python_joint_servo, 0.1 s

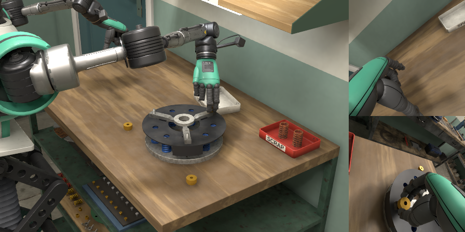R joints 109 21 -116 56 94 -112 152, 574 -261 95, -1 -1 -100, -54 -84 2, 19, tips 15 29 124, 24 63 125, 6 63 125, -10 43 56, -22 42 51. L joints 76 56 -60 126 53 -89 62, 486 155 146, 0 -1 -100, -100 0 0, 72, tips 16 13 123, 15 -106 124, 6 -43 74, -10 -40 66, -22 -39 59. Torso joints 238. Base. Camera -248 -1308 796, 48 73 -48, 83 -55 0
right.servo_j([1.895, 0.372, -2.025, 0.983, 1.638, -1.957, 2.648])
right.gripper.move(0.019)
right.move_thumb(0.015, 0.029, 0.124)
right.move_index(0.024, 0.063, 0.125)
right.move_middle(0.006, 0.063, 0.125)
right.move_ring(-0.010, 0.043, 0.056)
right.move_little(-0.022, 0.042, 0.051)
left.servo_j([1.326, 0.972, -1.052, 2.192, 0.929, -1.558, 1.079])
left.gripper.move(0.072)
left.move_thumb(0.016, 0.013, 0.123)
left.move_index(0.015, -0.106, 0.124)
left.move_middle(0.006, -0.043, 0.074)
left.move_ring(-0.010, -0.040, 0.066)
left.move_little(-0.022, -0.039, 0.059)
torso.move(0.238)
base.move(0.000, 0.000, 0.000)

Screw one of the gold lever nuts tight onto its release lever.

right.servo_j([1.918, 0.401, -2.029, 1.053, 1.603, -1.932, 2.587])
right.gripper.move(0.020)
right.move_thumb(0.015, 0.027, 0.124)
right.move_index(0.024, 0.064, 0.125)
right.move_middle(0.006, 0.064, 0.125)
right.move_little(-0.021, 0.042, 0.051)
left.servo_j([1.326, 0.972, -1.052, 2.194, 0.929, -1.559, 1.080])
left.move_index(0.016, -0.106, 0.124)
left.move_ring(-0.010, -0.041, 0.066)
